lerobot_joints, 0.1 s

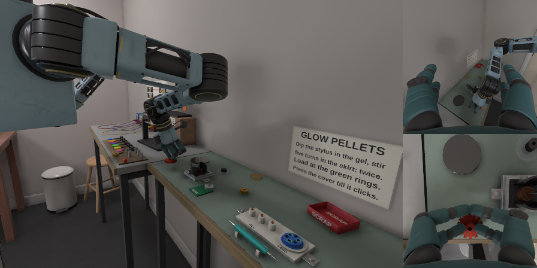R joints 81 25 -105 106 -123 79 14, 463 -63 38, 33 -10 -94, -27 -96 0, 0, tips 19 -6 108, 19 7 108, -19 15 109, -19 -15 109. L joints 25 37 -2 124 -76 67 -122, 443 94 381, 25 -96 -13, -97 -25 -4, 112, tips 19 66 131, 19 -66 131, -19 -66 131, -19 66 131. Torso joints 742. Base. Camera -57 -646 316, 73 64 -22, 66 -75 2
{"right_j1.pos": 81.3, "right_j2.pos": 25.3, "right_j3.pos": -104.9, "right_j4.pos": 105.8, "right_j5.pos": -123.5, "right_j6.pos": 78.5, "right_j7.pos": 13.7, "right_grip.pos": 0, "right_thumb_x.pos": 18.6, "right_thumb_y.pos": -6.4, "right_thumb_z.pos": 108.2, "right_index_x.pos": 18.6, "right_index_y.pos": 7.1, "right_index_z.pos": 108.3, "right_middle_x.pos": -18.6, "right_middle_y.pos": 15.1, "right_middle_z.pos": 108.7, "right_ring_x.pos": -18.6, "right_ring_y.pos": -15.2, "right_ring_z.pos": 108.8, "left_j1.pos": 25.4, "left_j2.pos": 36.9, "left_j3.pos": -2.1, "left_j4.pos": 123.9, "left_j5.pos": -76.4, "left_j6.pos": 66.8, "left_j7.pos": -122.1, "left_grip.pos": 100, "left_thumb_x.pos": 18.6, "left_thumb_y.pos": 66.1, "left_thumb_z.pos": 131.0, "left_index_x.pos": 18.6, "left_index_y.pos": -66.2, "left_index_z.pos": 131.0, "left_middle_x.pos": -18.6, "left_middle_y.pos": -66.2, "left_middle_z.pos": 131.0, "left_ring_x.pos": -18.6, "left_ring_y.pos": 66.2, "left_ring_z.pos": 131.0, "t1.pos": 742.4, "forward.pos": 0.0, "left.pos": 0.0, "turn_left.pos": 0.0}

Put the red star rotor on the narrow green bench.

{"right_j1.pos": 78.8, "right_j2.pos": 24.7, "right_j3.pos": -106.6, "right_j4.pos": 103.7, "right_j5.pos": -126.4, "right_j6.pos": 76.0, "right_j7.pos": 14.3, "right_grip.pos": 0, "right_thumb_x.pos": 18.6, "right_thumb_y.pos": -5.7, "right_thumb_z.pos": 107.7, "right_index_x.pos": 18.6, "right_index_y.pos": 6.8, "right_index_z.pos": 108.2, "right_middle_x.pos": -18.6, "right_middle_y.pos": 13.1, "right_middle_z.pos": 107.2, "right_ring_x.pos": -18.6, "right_ring_y.pos": -12.7, "right_ring_z.pos": 107.3, "left_j1.pos": 25.4, "left_j2.pos": 36.9, "left_j3.pos": -2.1, "left_j4.pos": 123.9, "left_j5.pos": -76.3, "left_j6.pos": 66.8, "left_j7.pos": -122.2, "left_grip.pos": 100, "left_thumb_x.pos": 18.6, "left_thumb_y.pos": 66.1, "left_thumb_z.pos": 131.0, "left_index_x.pos": 18.6, "left_index_y.pos": -66.2, "left_index_z.pos": 131.0, "left_middle_x.pos": -18.6, "left_middle_y.pos": -66.2, "left_middle_z.pos": 131.0, "left_ring_x.pos": -18.6, "left_ring_y.pos": 66.2, "left_ring_z.pos": 131.0, "t1.pos": 742.4, "forward.pos": 0.1, "left.pos": -0.1, "turn_left.pos": 0.0}
